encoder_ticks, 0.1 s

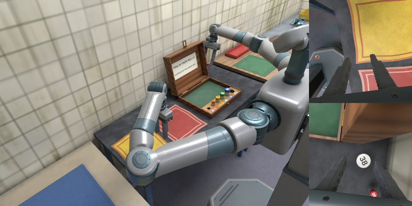R joints 87 41 -76 47 95 -95 -82, 757 -424 115, 0 26 -96, 100 -1 -1, 64. L joints 89 73 -74 130 99 -101 -32, 431 378 162, 0 -1 -100, 100 0 0, 46. Torso joints 671. Base. Camera -148 863 933, 62 -49 -61, -67 -74 -8
3034,2509,1181,2583,3134,967,1112,64,3055,2881,1205,3530,3178,898,1682,46,671,0,0,2048

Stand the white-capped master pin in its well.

3038,2491,1180,2553,3127,971,1100,64,3056,2882,1206,3530,3179,898,1682,46,671,0,0,2048
